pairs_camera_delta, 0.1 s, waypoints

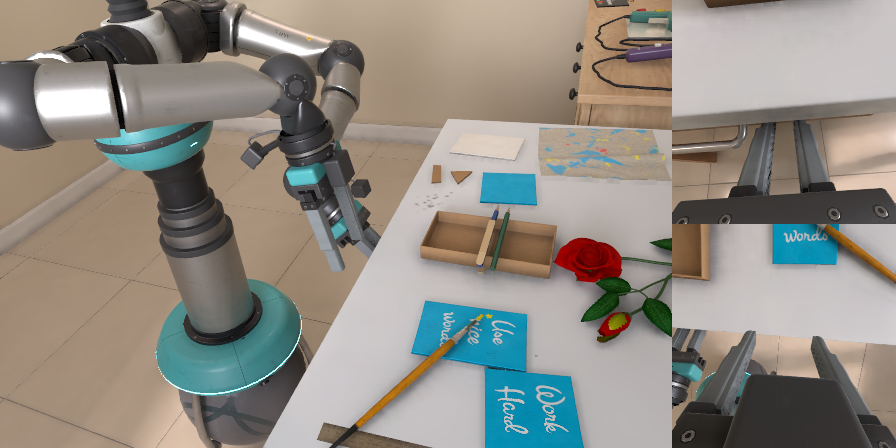R 14 30 703, 31 83 47, -39 56 -73, 60. L 108 78 932, 73 68 13, -39 55 -74, 18. Camera 642, -12 -82 -55

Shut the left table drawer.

R: position x=+0 y=+0 z=+0 rotation rx=+0.4 ry=-0.5 rz=+0.1 | L: position x=+0 y=+0 z=+0 rotation rx=+0.0 ry=-0.1 rz=+0.3
